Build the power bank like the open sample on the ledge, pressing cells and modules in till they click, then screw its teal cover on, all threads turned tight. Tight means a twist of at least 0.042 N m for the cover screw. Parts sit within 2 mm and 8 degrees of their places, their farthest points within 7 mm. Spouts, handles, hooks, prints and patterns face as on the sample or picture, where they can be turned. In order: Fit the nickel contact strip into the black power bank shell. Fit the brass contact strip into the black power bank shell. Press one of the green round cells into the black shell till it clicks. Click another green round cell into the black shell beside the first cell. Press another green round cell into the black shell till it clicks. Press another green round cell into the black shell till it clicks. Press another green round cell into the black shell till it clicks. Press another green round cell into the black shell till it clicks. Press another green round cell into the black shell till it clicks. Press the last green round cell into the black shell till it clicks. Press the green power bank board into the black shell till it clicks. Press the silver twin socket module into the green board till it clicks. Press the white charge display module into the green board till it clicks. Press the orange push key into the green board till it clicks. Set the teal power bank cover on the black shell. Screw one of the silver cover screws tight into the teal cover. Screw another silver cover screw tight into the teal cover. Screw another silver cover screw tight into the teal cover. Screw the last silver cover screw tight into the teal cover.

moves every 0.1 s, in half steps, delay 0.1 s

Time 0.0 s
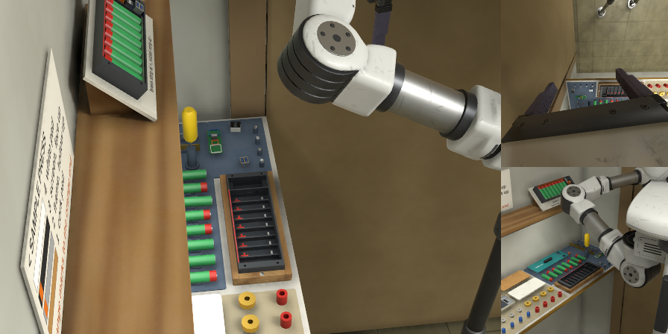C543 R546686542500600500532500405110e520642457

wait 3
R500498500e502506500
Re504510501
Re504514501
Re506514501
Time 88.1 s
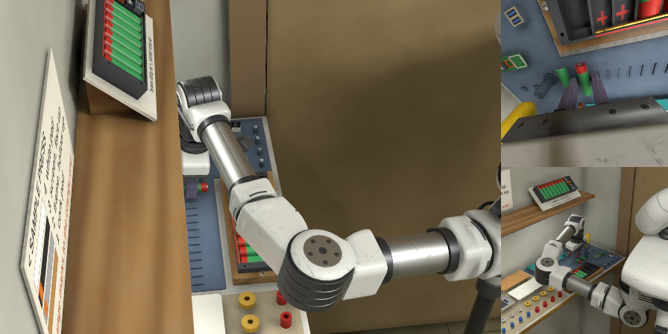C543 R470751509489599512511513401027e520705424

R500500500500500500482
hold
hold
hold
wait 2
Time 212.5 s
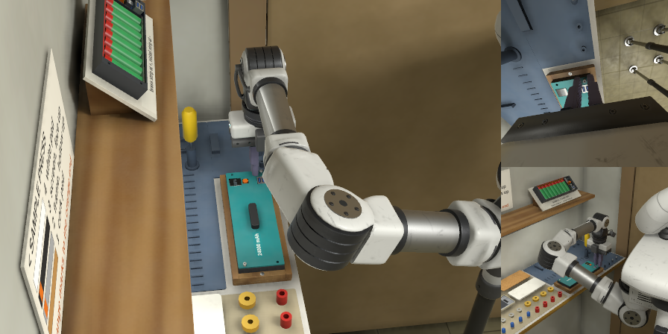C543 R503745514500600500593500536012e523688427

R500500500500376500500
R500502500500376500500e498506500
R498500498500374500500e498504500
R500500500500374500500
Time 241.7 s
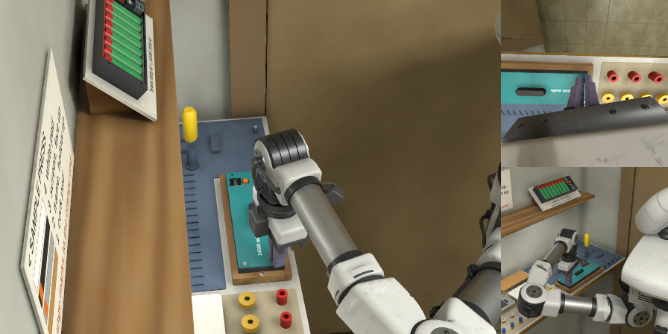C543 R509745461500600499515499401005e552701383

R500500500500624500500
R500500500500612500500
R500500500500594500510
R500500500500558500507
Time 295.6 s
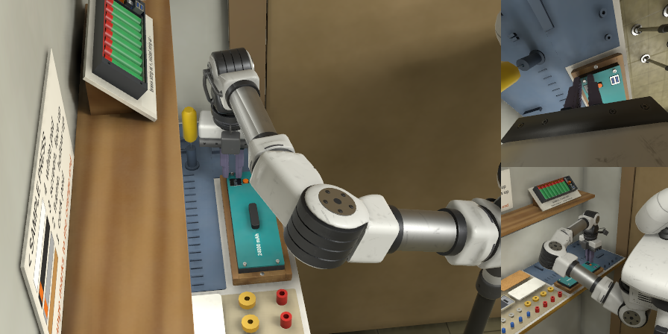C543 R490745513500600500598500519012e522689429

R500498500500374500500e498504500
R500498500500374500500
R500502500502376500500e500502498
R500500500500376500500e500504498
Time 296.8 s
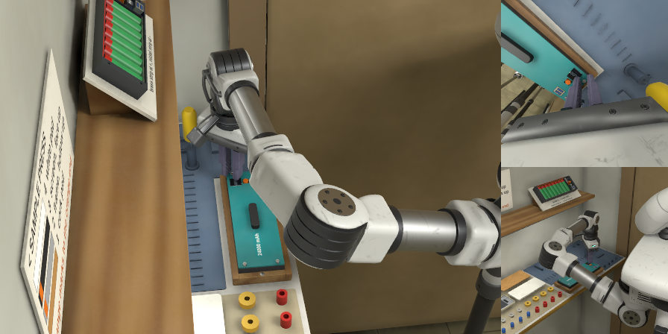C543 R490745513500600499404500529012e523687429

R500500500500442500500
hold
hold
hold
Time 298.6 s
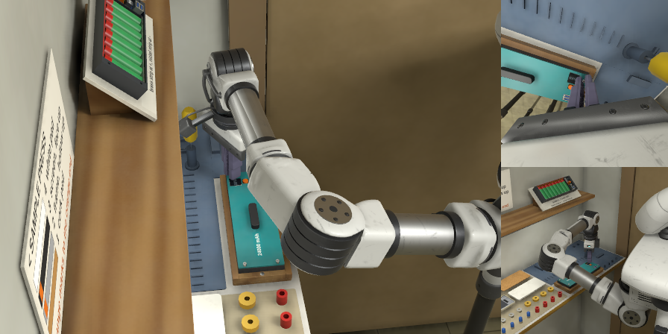C543 R490745513500600500455500589005e521693429

R500500500500618500500
R500500500500618500500e492530501
R500498500500618500500
R500498500500618500500
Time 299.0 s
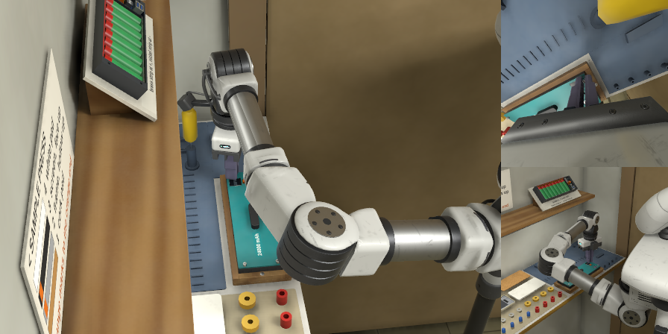C543 R490745513500600500537500593005e520699429

R502498500500618500500
R502498500500618500500
R500500500500618500500
R500498500500618500500e502492498
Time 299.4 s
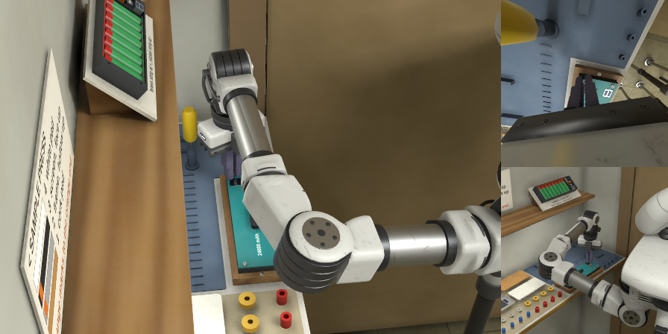C543 R490745513500600500594500534005e519702429

R500498500500618500500
R500498500500618500500
R500500500500618500500
R500498500500618502500e500502500
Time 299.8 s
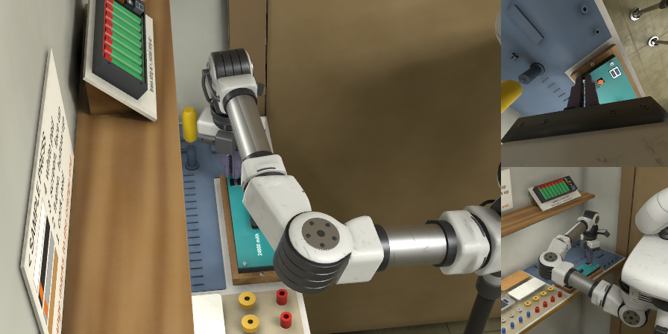C543 R490745513500600500588499452005e519703429

R500498500500618502500e504484497
R500498500500620500500
R500498500500620500500
R500500500500618500500
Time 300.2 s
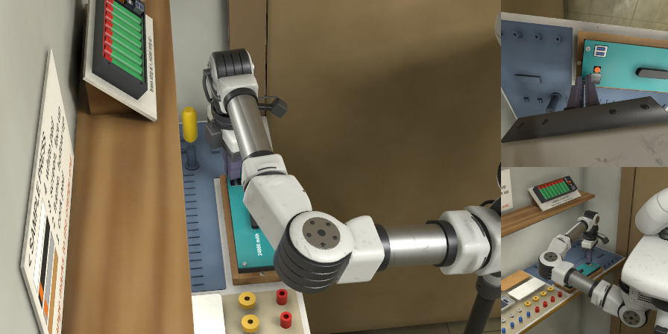C543 R490745513500600500522500402005e519703429

R500500500498612500500e502486502
R500500500498602500500
R500500500500574500510
R500500500500536500506
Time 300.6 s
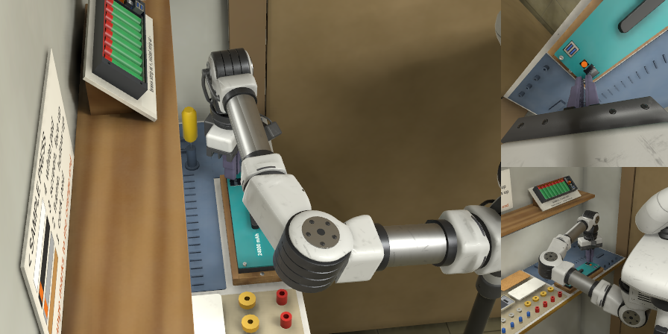C543 R490745513500600500449500414006e519702429

hold
hold
hold
hold
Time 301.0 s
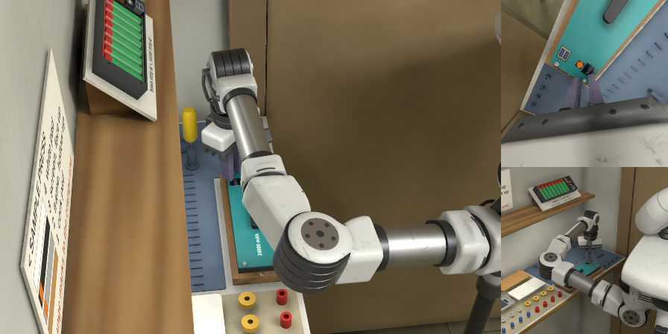C543 R490745513500600499442500419012e519702429

hold
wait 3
R504488499
R510476497500496502500
R523464497499492506500
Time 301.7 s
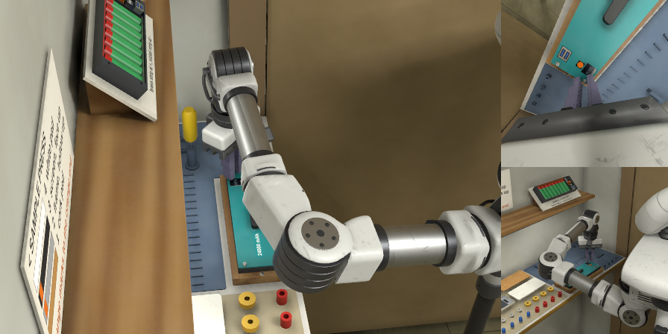C543 R490743512499600499443499418012e519701429

R535458496499486508540
R549450494501480510540
R555444493500476512540
R555446493500478512540
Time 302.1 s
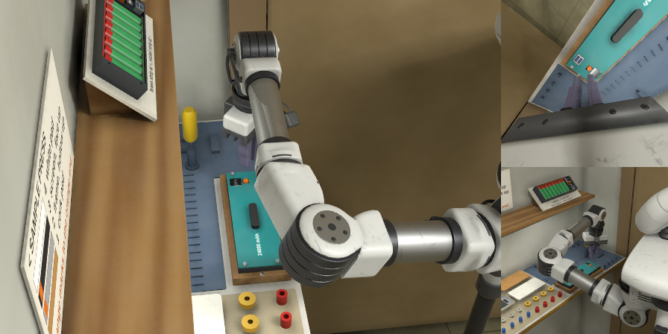C543 R500733512492600499454495411027e522693426

R549452494501480510540
R537464495501486506540
R523478497499490504540
R510490499500496502540
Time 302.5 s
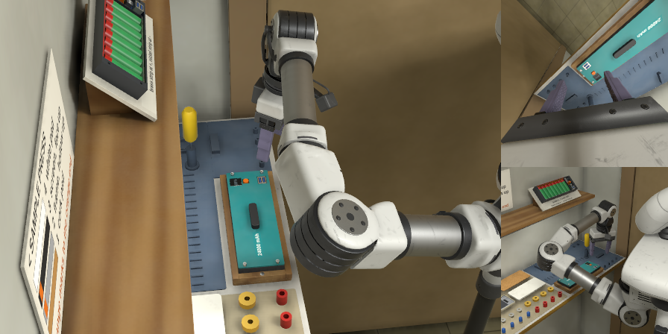C543 R508725511486599498465493407085e525686424

hold
R500500500
hold
hold
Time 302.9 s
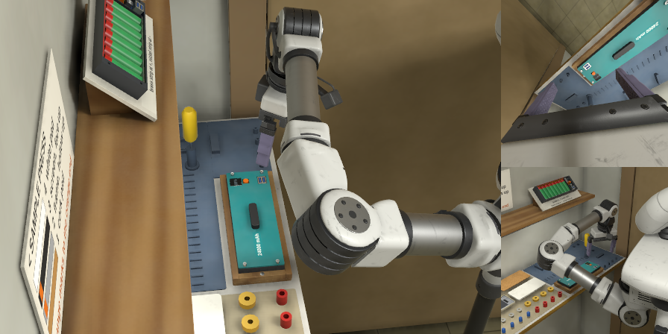C543 R508725511486599498465493407110e525686424

hold
hold
hold
hold
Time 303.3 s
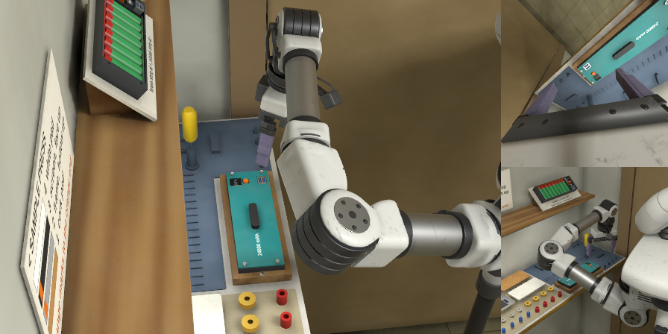C543 R508725511486599498465493407110e525686424

hold
hold
hold
hold
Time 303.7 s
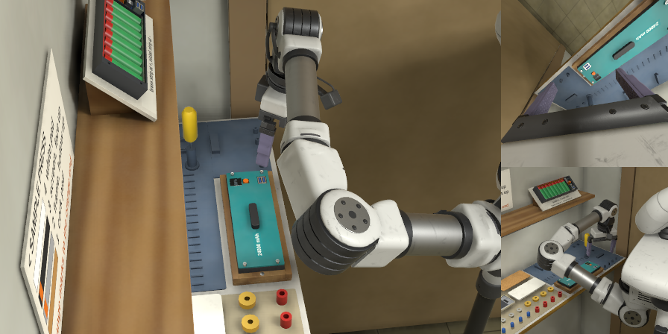C543 R508725511486599498465493407110e525686424

done
